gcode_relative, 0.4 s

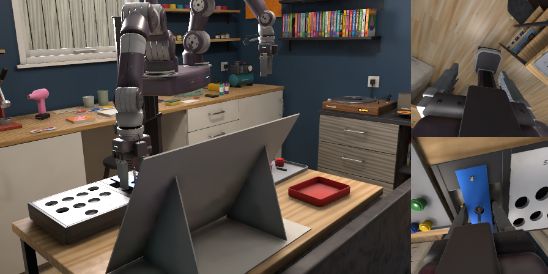R 191 -648 876, 1 -1 -100, -40 -91 1, 57. L 379 189 1087, 0 0 -100, 0 -100 0, 94. Base. Camera 737 -1547 1263, -34 91 -25, 94 34 -3

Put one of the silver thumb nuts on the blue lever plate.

T1 G91 G1 X0.3 Y0.3 Z6.5
